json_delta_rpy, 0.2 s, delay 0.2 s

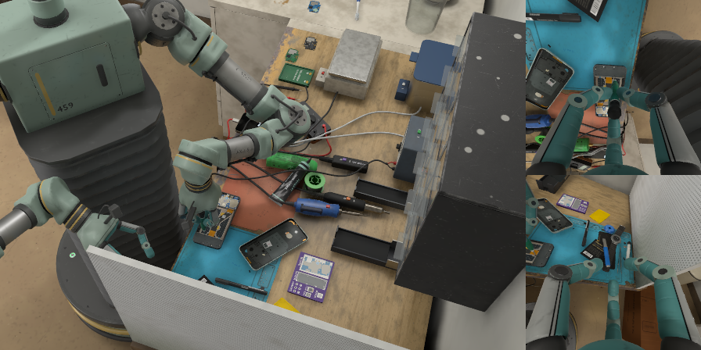R 411 -30 141, 71 50 -50, 49 -86 -15, 36, tips 0 -26 146, 23 13 147, -22 12 146. L 348 147 98, 0 0 -100, -23 -97 0, 6, tips 0 14 146, 9 -4 147, -8 -3 146. Base. Camera 1015 -79 1259, -50 29 -82, 48 87 1

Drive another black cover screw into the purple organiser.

{"left": {"position": {"x": -0.1, "y": 0.1, "z": 0.5}, "rotation": {"roll": 0.0, "pitch": 0.1, "yaw": -0.3}, "grip": 0.12, "index": {"index_x": 2.0, "index_y": -0.5, "index_z": 2.0}, "middle": {"middle_x": -2.0, "middle_y": -1.0, "middle_z": 2.0}}}
